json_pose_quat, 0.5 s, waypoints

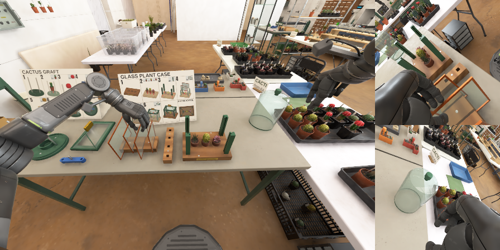R 459 -419 300, 0 0 -100, 88 -48 0, 16, tips 15 25 124, 15 69 126, 6 43 74, -10 40 66, -22 39 60. L 506 211 136, 0 -2 -100, 14 99 -2, 17, tips 15 -30 124, 21 -63 125, 4 -62 125, -12 -61 122, -27 -64 110. Base. Head -1 40. Camera 110 -2 537, 72 -1 -69, -1 -100 0
{"right": {"position": [0.459, -0.419, 0.300], "rotation": [0.001, 0.861, 0.508, 0.001], "gripper": 0.016, "thumb": [0.015, 0.025, 0.124], "index": [0.015, 0.069, 0.126], "middle": [0.006, 0.043, 0.074], "ring": [-0.010, 0.040, 0.066], "little": [-0.022, 0.039, 0.060]}, "left": {"position": [0.506, 0.211, 0.136], "rotation": [0.001, -0.072, -0.997, 0.011], "gripper": 0.017, "thumb": [0.015, -0.030, 0.124], "index": [0.021, -0.063, 0.125], "middle": [0.004, -0.062, 0.125], "ring": [-0.012, -0.061, 0.122], "little": [-0.027, -0.064, 0.110]}, "base": [0.000, 0.000, 0.000], "head": [-0.012, 0.700]}

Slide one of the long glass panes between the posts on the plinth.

{"right": {"index": [0.015, 0.068, 0.126], "little": [-0.021, 0.039, 0.060]}, "left": {"position": [0.506, 0.210, 0.116], "gripper": 0.002, "thumb": [0.015, -0.038, 0.124], "index": [0.021, -0.055, 0.125], "middle": [0.004, -0.052, 0.125], "ring": [-0.012, -0.051, 0.121], "little": [-0.028, -0.053, 0.110]}, "head": [-0.013, 0.700]}
